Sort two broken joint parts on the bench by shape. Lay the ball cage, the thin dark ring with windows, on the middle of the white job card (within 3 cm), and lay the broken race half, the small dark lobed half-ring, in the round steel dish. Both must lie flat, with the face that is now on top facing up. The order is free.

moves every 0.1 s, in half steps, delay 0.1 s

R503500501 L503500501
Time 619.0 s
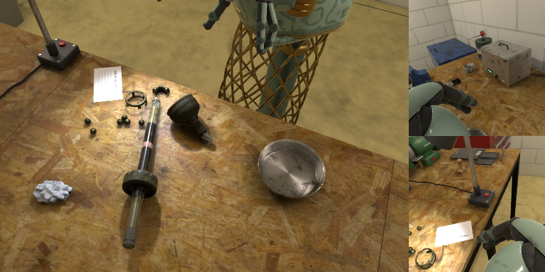C555 R487625444502564423411536528080t513490603i518589604m503590605e493566517 L516591363469583454415498553081t513510603i518411604m503411605e503600427

hold
L499506498502500504500
L496514491505500511500
L492522484507500519500
L488530479510500526500
L483538477514500531500e502492495
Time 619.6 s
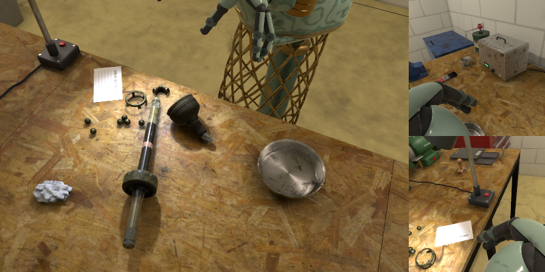C555 R487625444502564423411536528080t513490603i518589604m503590605e493566517 L514594361462582456416490553081t513510603i518411604m503411605e503600425

L478546475518498538500e503490492
R502500504 L473554475521494545500e503492488
L469558475524490553500e503492483
L464562479529486559500e503492483
L461564483534482564500e505490482
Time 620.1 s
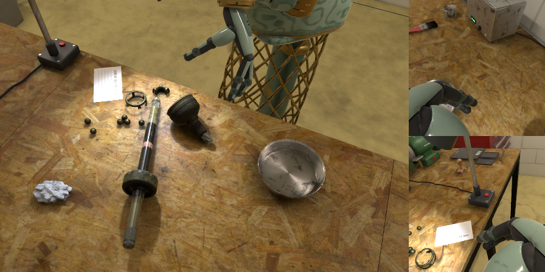C555 R486625444502564423411536528080t513490603i518589604m503590605e493566518 L506607354434568468426449544081t513510603i518411604m503411605e504597422

L457562489540478568500e505490482
L454560497545474570500e506490480
L453558502550470571500e507490481
L452550505555464576500e509488481
L452534500558458579500e511484480
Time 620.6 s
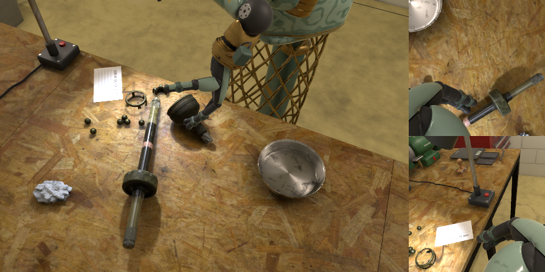C555 R487625444502564424411536528080t513490603i518589604m503590605e493566518 L492623350409526468472404500081t513510603i518411604m503411605e506594417

L456514490561452584500e513480476
L462496475564444592500e518476472
L474488468570440595500
L486490469576440597500
L495494476579442596500
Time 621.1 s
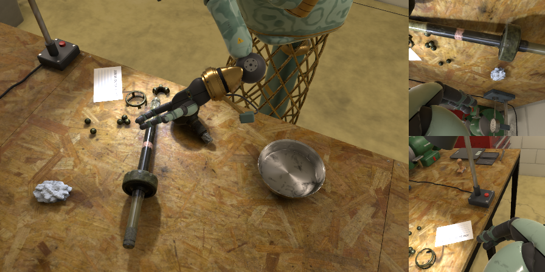C555 R487625444502564423411536528080t513490603i518589604m503590605e493566518 L482625344432485428562436455081t513510603i518411604m503410605e510588411

L500502487583446594500
L505510496585452593500
L506514504585454589500e525478482
L505518511583458585500e523478487
L503522521579462580500e525480486
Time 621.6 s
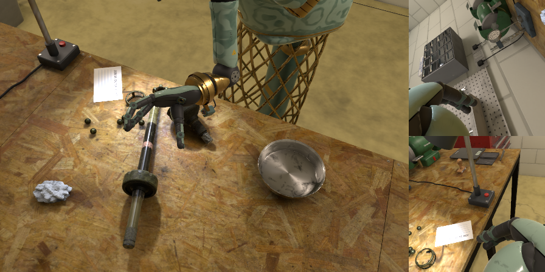C555 R487625444502564423411536528080t513490603i518589604m503590605e493566518 L483628339481519404591541490081t513510603i518411604m503410605e518580405

L500522529574464574500e525482486
L495520537568468566500e523484487
L493518543562472558500e522486490
L491514544555476552500e518490492
L490510540546480543500e516492492
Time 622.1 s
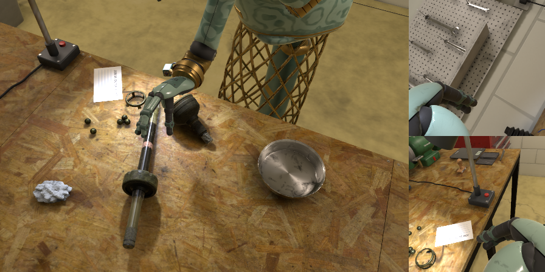C555 R487625444502564424411536528080t513490603i518589604m503590605e493566518 L482636348479568429540572557081t513510603i518411604m503410605e525574402

L490506535537486533500e512494492
L492504530530490526500
L495502522521492517500
L500500513510496508500
hold
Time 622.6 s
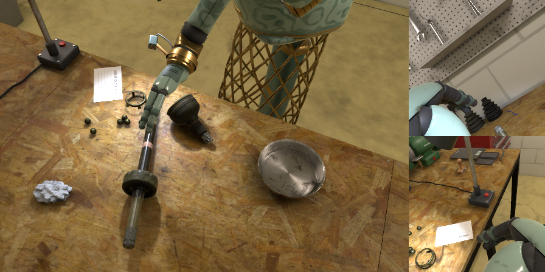C555 R487625444502564423411536528080t513490603i518589604m503590605e493566518 L478638357465580451510555583081t513510603i518411604m503410605e529572400

L502500504
hold
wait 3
L504498505
hold
hold
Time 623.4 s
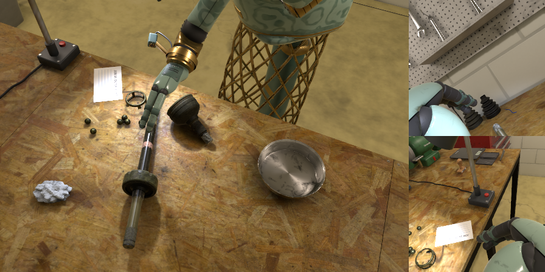C555 R487625444502564423411536528080t513490603i518589604m503590605e493566518 L478638358464580452510554583081t513510603i518411604m503410605e529572400

R511490506 L497506528502500499500t500499500i500501500m500502500
R522478510 L492516554504500500500t500495501i500505501m500505500
R531466514 L490524575513502499500t500496501i500506501
R537456518e512496521 L488528589522506496500t500493501i500507501m500505500
R541454517e504500518 L487530596529508496500m500505500
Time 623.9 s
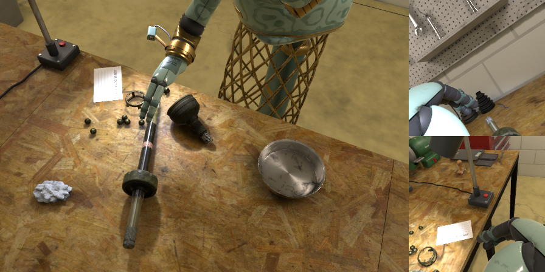C555 R490620445502564424411536528080t513490603i518589604m503590605e496564520 L477641368464582456510550586080t513507604i518415605m503414605e526572404

R541460517e501502511 L485532597533506496500t500495501i500502500m500501500
R535468515e497504508 L483534593533506496500t500485501i500509501m500505500
R528476509e500502504 L484534589531508495500t500495500i500502500m500502500
R516488506 L486532579527508496500t500486501i500509501m500506500
L488528565522504496500t500507499i500496499m499500500
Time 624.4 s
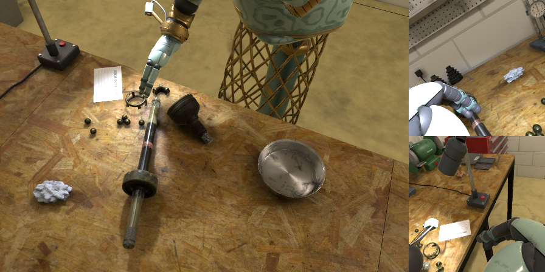C555 R500610449502564423411536528080t513490603i518589604m503590605e497564523 L472651394466593483518524596060t513494606i518424606m504420605e522573409

R503500501 L489526549516502497500m500499500
L491524533510502498500m500498500
L496516515506502499500
L500504504
hold
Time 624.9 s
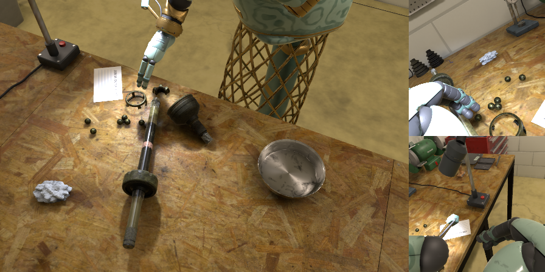C555 R500610450502564423411536528080t513490603i518589604m503590605e498564524 L469657407469595497521510597068t513501605i518420605m503420605e517577411

hold
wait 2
R503500501 L502500499
hold
L502500499
hold
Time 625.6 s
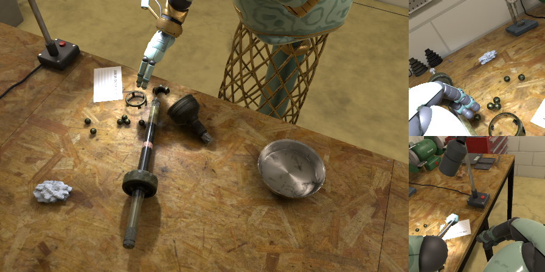C555 R500610450502564423411536528080t513490603i518589604m503590605e498564524 L469657406468595497521510597069t513501605i518420605m503420605e518577410

hold
L490514487
L475528474498498501500
R503500501 L471540469498494501500
L475546474
L484546483500498500500
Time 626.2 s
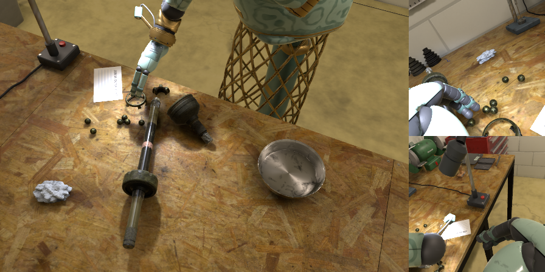C555 R501610450502564423411536528080t513490603i518589604m503590605e498564524 L464663402468595496519510598069t513501605i518420605m503420605e514583409

L494542492
L499532498
L502524499
L503514501
L503504501
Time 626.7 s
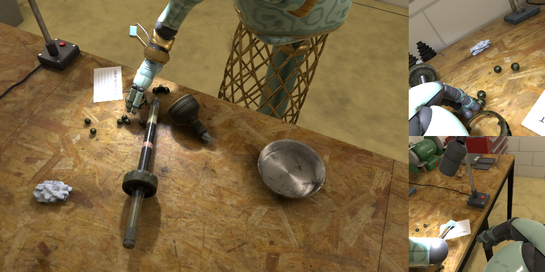C555 R501610450502564423411536528080t513490603i518589604m503590605e498564524 L462673399469595496518510598069t513501605i518420605m503420605e509591409

hold
hold
Lt499496500i500505500m500504500
Lt500489500i500513500m500512500
Lt500488500m500512500
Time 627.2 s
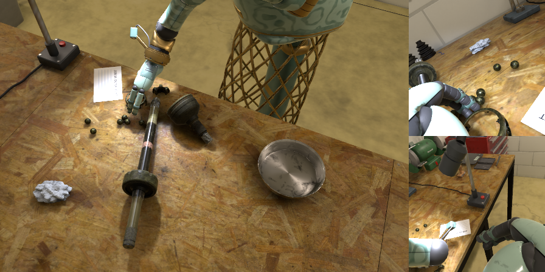C555 R501610450502564423411536528080t513490603i518589604m503590605e498564524 L462674399469595496518510598066t513501605i518423605m503422605e509592409

Lt500489500i500505500m500507500
Lt499496500i500504500m500505500
Lt499499500i500502500m500501500
Lt499496500i500505500m500501500
Lt500491499i500507499m500502499
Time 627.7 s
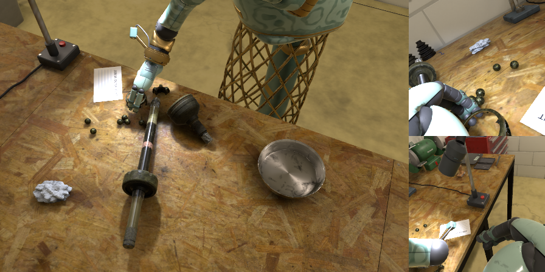C555 R501610450502564423411536528080t513490603i518589604m503590605e498564524 L462674399469595496518510598048t513492605i518432605m503433605e509592409

L502498499
L500482500t500489499i500508499m500504499
L492464506501502502500t500490499i500508499m500505500
L471464524501510502500t500492499m500504500
L449472541501522502500t501495500i499506500m500501500
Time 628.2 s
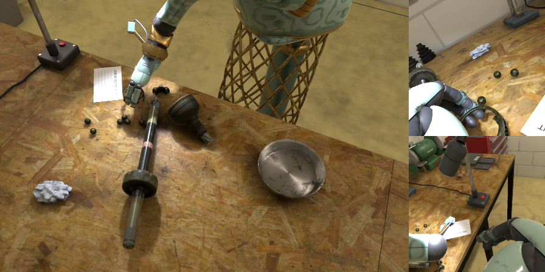C555 R501610449502564423411536528080t513490603i518589604m503590605e498564524 L460669400468595497519510598039t512487604i518435605m503437604e510589409

L436484552501530502500t501497500i499504500
L432496553500532504500t501498500
L439510550502528504500t501499500i500503500m500499501
L453520541502524504500m500499501
L474530525502520504500t501499500i500502500
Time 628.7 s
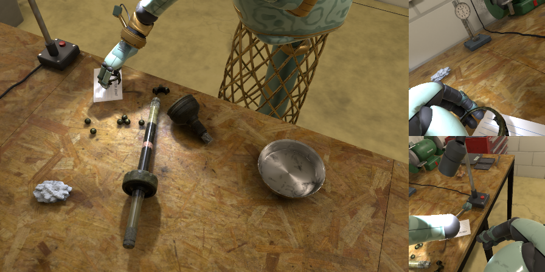C555 R500610450502564423411536528080t513490603i518589604m503590605e498564524 L442668414467594506543510590041t513489604i518435605m503437605e507593414

L493534510501514502500m500499500
L503522501
Lt500499500
hold
hold
